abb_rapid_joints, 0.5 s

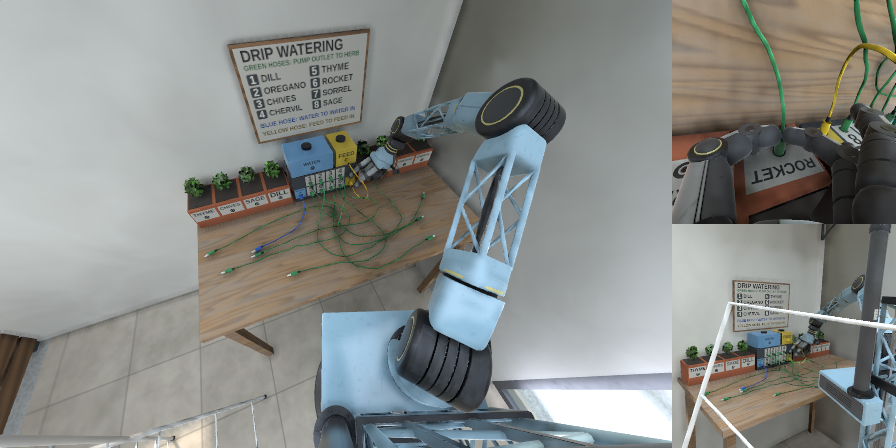R joints 29 55 35 84 -8 50 -114, 828 14 857, 0 38 -92, -40 85 35, 0, tips 0 -15 159, 30 94 176, 0 8 160, -30 95 176. Torso joints 463. Base. Head -2 54. Camera 12 200 1605, 59 -2 -81, -3 -100 0
MoveAbsJ [28.7,55.0,35.5,83.6,-7.9,49.7,-114.2], vmax, fine, tool0;
g_MoveTo 0.0;
Set_thumb [0.0,-15.3,158.5];
Set_index [30.3,94.4,176.4];
Set_middle [0.0,7.8,160.0];
Set_ring [-30.3,94.6,176.4];
Set_torso [463.2];
Set_base [0.0,0.0,0.0];
Set_head [-1.6,53.7];

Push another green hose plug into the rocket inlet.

MoveAbsJ [29.5,54.4,35.9,84.9,-7.9,49.0,-115.0], vmax, fine, tool0;
g_MoveTo 12.7;
Set_thumb [0.0,-20.5,158.5];
Set_index [30.3,118.7,161.6];
Set_middle [0.0,18.1,160.0];
Set_ring [-30.3,119.6,161.6];
Set_base [0.6,0.0,0.1];
